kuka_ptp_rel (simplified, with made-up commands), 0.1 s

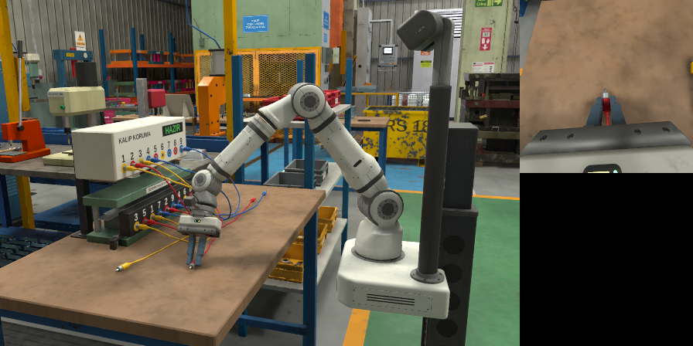R joints -24 31 103 48 43 -103, 540 339 876, -1 55 -84, 100 2 0, 14. Torso joints 402. Base. Camera 54 1419 1381, 26 -94 -22, -96 -26 -1

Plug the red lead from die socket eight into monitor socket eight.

PTP_REL {A1 0.22, A2 -1.03, A3 -0.30, A4 -1.05, A5 1.02, A6 1.24}
GRIP(0.0)
